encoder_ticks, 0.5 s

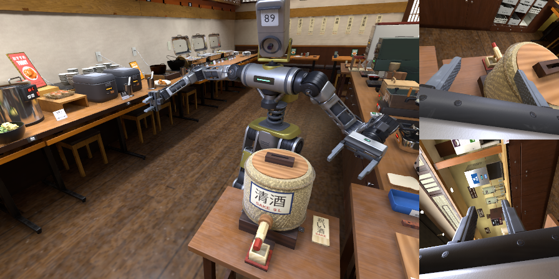R joints 16 85 -37 82 25 40 147, 521 -464 1075, 87 49 0, 0 0 -100, 42. L joints -30 34 61 119 -93 69 -24, 342 484 1038, 86 -19 -47, -14 -98 15, 91. Torso joints 456. Base. Camera 1061 622 1446, -61 -66 -45, -72 69 -3
2230,3020,1630,2976,2334,2508,3715,42,1701,2435,2746,3407,986,2828,1770,91,456,0,0,2048

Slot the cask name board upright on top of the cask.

2229,3019,1630,2976,2333,2509,3714,42,1616,2357,2675,3437,888,2702,1781,88,457,0,0,2048
